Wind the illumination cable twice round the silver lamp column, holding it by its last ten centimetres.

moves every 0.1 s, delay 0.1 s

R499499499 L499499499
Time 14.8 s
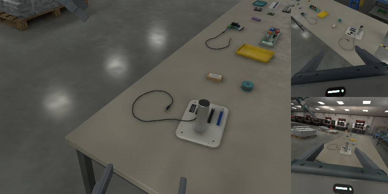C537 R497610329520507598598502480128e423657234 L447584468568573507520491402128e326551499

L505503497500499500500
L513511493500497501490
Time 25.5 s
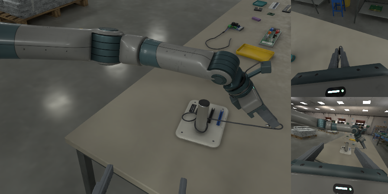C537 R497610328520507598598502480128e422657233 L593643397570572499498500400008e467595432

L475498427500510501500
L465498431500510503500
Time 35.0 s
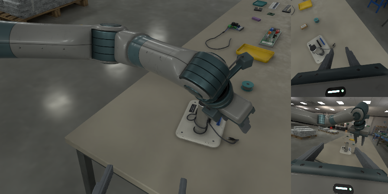C537 R497610328520507598598502480128e422657233 L556624380548579539563500422049e471586419

done
